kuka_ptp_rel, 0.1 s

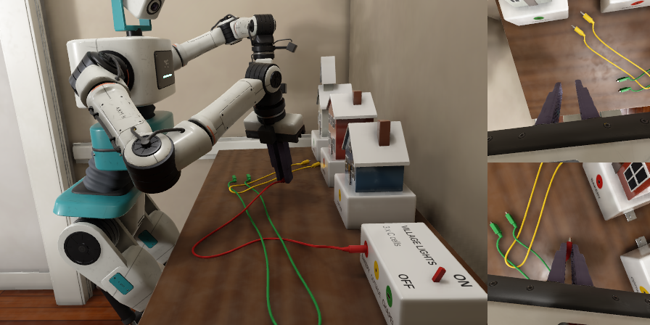R joints 47 48 -39 114 -105 95 -9, 457 -192 46, 17 30 -94, 86 -51 -1, 10. L joints 114 30 -99 104 -69 88 -108, 417 100 152, 0 0 -100, 0 -100 0, 28. Torso joints 280. Base. Camera 414 -1113 352, -6 96 -28, 100 4 -5

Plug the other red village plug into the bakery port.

R: PTP_REL {A1 2.14, A2 -2.62, A3 -1.14, A4 0.13, A5 -1.75, A6 2.26, A7 7.66}
R: GRIP(0.1)
